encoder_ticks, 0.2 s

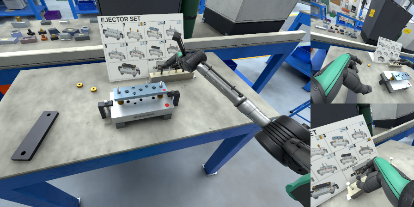R joints 48 37 -34 84 24 -49 92, 717 -237 105, 52 54 -66, 71 -70 -1, 14, tips 15 26 124, 15 67 126, 6 44 74, -10 40 66, -21 39 59. L joints 84 92 -80 101 143 -40 7, 517 327 232, 6 -84 -54, -100 -8 0, 54, tips 15 0 124, 15 -93 126, 6 -44 74, -10 -40 66, -22 -39 60. Torso joints 228. Base. Head -15 39. Camera 144 -22 478, 65 -20 -73, -26 -97 4
2597,2469,1658,3004,2321,1490,3096,14,15,26,124,15,67,126,6,44,74,-10,40,66,-21,39,59,3007,3091,1143,3196,3669,1596,2128,54,15,0,124,15,-93,126,6,-44,74,-10,-40,66,-22,-39,60,228,0,0,2048,1878,2492

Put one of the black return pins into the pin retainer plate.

2602,2452,1653,2983,2307,1499,3097,14,15,26,124,15,68,125,6,44,74,-10,40,66,-21,39,59,3007,3092,1143,3198,3669,1596,2128,54,16,0,124,15,-93,126,6,-44,74,-10,-40,66,-21,-39,60,228,0,0,2048,1878,2491
